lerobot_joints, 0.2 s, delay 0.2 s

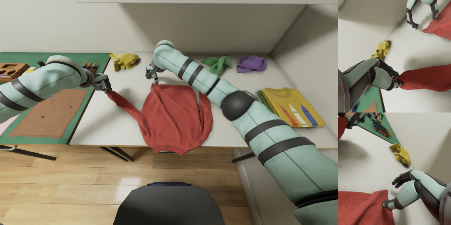R joints 88 15 -47 60 70 -79 42, 666 83 823, 0 0 -100, 81 58 0, 47, tips 13 10 105, 18 70 106, 3 69 105. L joints 59 74 -39 111 79 -80 68, 586 283 832, 0 0 -100, -100 9 0, 0, tips 12 -30 105, 18 -43 106, 3 -40 105. Torso joints 132. Base. Head 0 41. Camera 221 2 1222, 53 0 -85, 0 -100 0
{"right_j1.pos": 87.9, "right_j2.pos": 14.9, "right_j3.pos": -47.2, "right_j4.pos": 60.3, "right_j5.pos": 70.0, "right_j6.pos": -78.5, "right_j7.pos": 42.3, "right_grip.pos": 59, "right_thumb_x.pos": 12.7, "right_thumb_y.pos": 9.6, "right_thumb_z.pos": 104.9, "right_index_x.pos": 18.1, "right_index_y.pos": 69.6, "right_index_z.pos": 105.7, "right_middle_x.pos": 3.5, "right_middle_y.pos": 69.5, "right_middle_z.pos": 105.3, "left_j1.pos": 58.9, "left_j2.pos": 74.4, "left_j3.pos": -38.8, "left_j4.pos": 111.0, "left_j5.pos": 79.3, "left_j6.pos": -79.6, "left_j7.pos": 68.4, "left_grip.pos": 0, "left_thumb_x.pos": 11.9, "left_thumb_y.pos": -30.1, "left_thumb_z.pos": 104.9, "left_index_x.pos": 18.2, "left_index_y.pos": -42.9, "left_index_z.pos": 105.7, "left_middle_x.pos": 3.4, "left_middle_y.pos": -39.7, "left_middle_z.pos": 104.8, "t1.pos": 132.3, "forward.pos": 0.0, "left.pos": 0.0, "turn_left.pos": 0.0, "pan.pos": 0.1, "tilt.pos": 41.4}

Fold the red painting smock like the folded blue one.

{"right_j1.pos": 84.1, "right_j2.pos": 24.7, "right_j3.pos": -43.5, "right_j4.pos": 72.3, "right_j5.pos": 78.1, "right_j6.pos": -83.8, "right_j7.pos": 37.1, "right_grip.pos": 64, "right_thumb_x.pos": 12.8, "right_thumb_y.pos": 7.0, "right_thumb_z.pos": 105.1, "right_index_x.pos": 18.0, "right_index_y.pos": 71.4, "right_index_z.pos": 105.6, "right_middle_x.pos": 3.5, "right_middle_y.pos": 71.3, "right_middle_z.pos": 105.2, "left_j1.pos": 58.9, "left_j2.pos": 74.4, "left_j3.pos": -38.8, "left_j4.pos": 111.0, "left_j5.pos": 79.3, "left_j6.pos": -79.6, "left_j7.pos": 68.5, "left_grip.pos": 0, "left_thumb_x.pos": 19.3, "left_thumb_y.pos": -72.7, "left_thumb_z.pos": 77.3, "left_index_x.pos": 14.1, "left_index_y.pos": -12.5, "left_index_z.pos": 86.6, "left_middle_x.pos": 4.4, "left_middle_y.pos": -26.6, "left_middle_z.pos": 95.5, "t1.pos": 132.3, "forward.pos": 0.1, "left.pos": 0.1, "turn_left.pos": 0.0, "pan.pos": 0.0, "tilt.pos": 41.3}
